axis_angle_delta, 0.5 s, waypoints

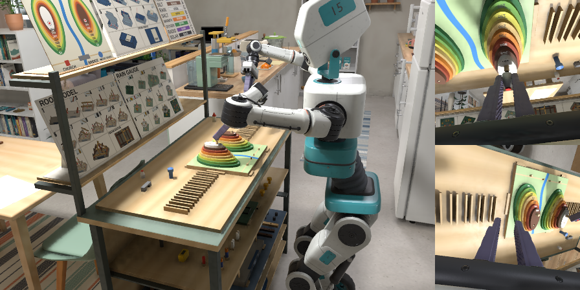R 450 -276 1073, 3 50 -87, 5 86 50, 26. L 487 72 1010, 67 -4 -74, 7 100 0, 17. Base. Camera 8 1482 1574, 30 -88 -38, -95 -31 -4

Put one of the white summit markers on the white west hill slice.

left position: 0.1 0.1 -1.2; rotation: 0.33 -0.57 0.75 0.1; gripper: 0.0
base: 0.0 0.0 0.0
